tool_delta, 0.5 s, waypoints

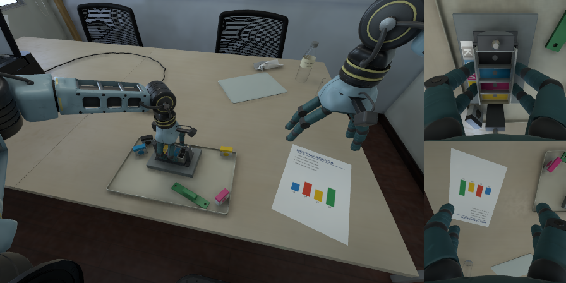R 242 290 279, 0 100 0, -98 0 20, 112, tips 19 -66 131, 19 66 131, -19 66 131, -19 -66 131. L -135 496 397, 0 100 0, -25 0 -97, 46, tips 19 30 131, 19 -32 131, -19 -31 131, -19 31 131. Base. Camera 552, 0 75 67, 100 0 0

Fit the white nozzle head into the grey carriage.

R500500499 L500500501500500500508t500505500i500495500m500495500r500505500 B500500500
